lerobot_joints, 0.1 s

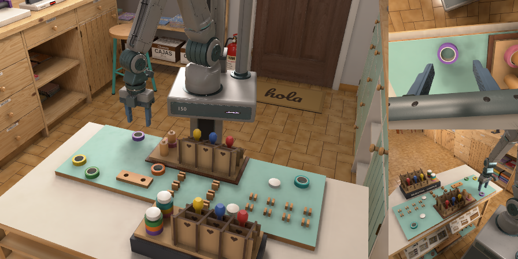R joints 26 17 -8 134 5 29 -25, 352 -190 897, 0 0 -100, 23 97 0, 63. Torso joints 506. Base. Camera 1424 162 1592, -83 -12 -55, -14 99 0
{"j1.pos": 25.6, "j2.pos": 17.0, "j3.pos": -8.2, "j4.pos": 134.4, "j5.pos": 5.2, "j6.pos": 28.7, "j7.pos": -24.8, "grip.pos": 57, "t1.pos": 506.3, "forward.pos": 0.0, "left.pos": 0.0, "turn_left.pos": 0.0}

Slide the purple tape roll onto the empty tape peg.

{"j1.pos": 27.3, "j2.pos": 19.0, "j3.pos": -8.1, "j4.pos": 134.4, "j5.pos": 5.7, "j6.pos": 26.5, "j7.pos": -26.8, "grip.pos": 57, "t1.pos": 506.4, "forward.pos": -0.1, "left.pos": 0.0, "turn_left.pos": 0.0}
